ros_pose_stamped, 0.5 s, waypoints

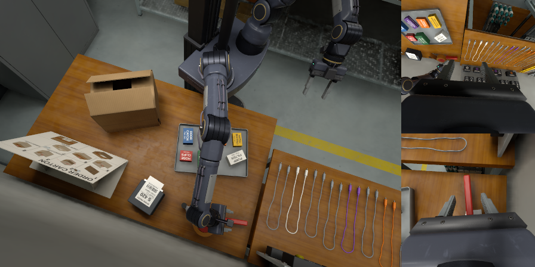R 515 -642 893, 56 32 -77, 50 -87 0, 60. L 455 -84 1170, 25 -51 -82, 90 44 0, 64. Base. Camera 350 -735 1937, -16 29 -94, 77 63 6
right_pose: {position: {x: 0.5149, y: -0.6424, z: 0.8931}, orientation: {x: -0.908, y: -0.244, z: -0.329, w: 0.088}}
right_gripper: {position: 0.0604}
left_pose: {position: {x: 0.4545, y: -0.0838, z: 1.1696}, orientation: {x: 0.503, y: 0.811, z: -0.158, w: 0.255}}
left_gripper: {position: 0.0642}
base: {forward: 0.0000, left: 0.0000, turn_left: 0.000}

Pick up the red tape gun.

right_pose: {position: {x: 0.5308, y: -0.6321, z: 0.8280}, orientation: {x: -0.907, y: -0.245, z: -0.331, w: 0.086}}
left_pose: {position: {x: 0.4555, y: -0.0840, z: 1.1692}, orientation: {x: 0.503, y: 0.811, z: -0.158, w: 0.255}}
base: {forward: 0.0001, left: 0.0000, turn_left: 0.000}
